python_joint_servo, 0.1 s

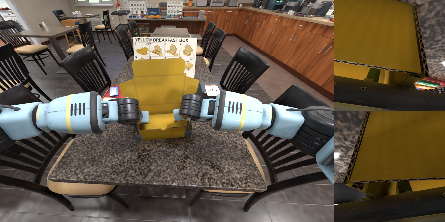R joints 113 24 -93 95 -134 78 -112, 630 -89 788, 56 -5 -82, -12 98 -14, 26. L joints 118 31 -99 103 50 -76 84, 603 133 786, 54 6 -84, -8 100 2, 28. Torso joints 317. Base. Head 0 44. Camera 221 0 1222, 72 0 -69, 0 -100 0
right.servo_j([1.973, 0.416, -1.618, 1.654, -2.336, 1.354, -1.962])
right.gripper.move(0.026)
left.servo_j([2.052, 0.546, -1.725, 1.801, 0.867, -1.324, 1.472])
left.gripper.move(0.028)
torso.move(0.317)
base.move(0.000, 0.000, 0.000)
head.move(0.000, 0.767)

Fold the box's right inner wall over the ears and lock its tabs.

right.servo_j([1.967, 0.401, -1.654, 1.642, -2.396, 1.374, -1.937])
right.gripper.move(0.025)
left.servo_j([2.040, 0.545, -1.737, 1.800, 0.835, -1.314, 1.488])
